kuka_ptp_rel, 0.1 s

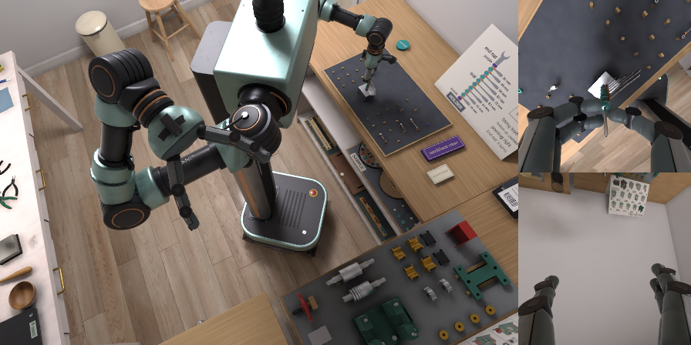R joints 103 138 133 -56 105 129, 102 -430 1647, 79 -46 -39, 52 85 5, 126, tips 0 -75 146, 12 74 147, -12 74 147. L joints -25 43 112 39 -83 95, 303 394 963, 0 0 -100, -17 -98 0, 4, tips 0 12 129, 12 -11 130, -12 -8 130. Torso joints 937. Base. Camera 262 -595 2130, -22 37 -90, 96 26 -12

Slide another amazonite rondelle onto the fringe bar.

L: GRIP(2.3)
L: SET_index({index_x 0.0, index_y -0.9, index_z 0.9})
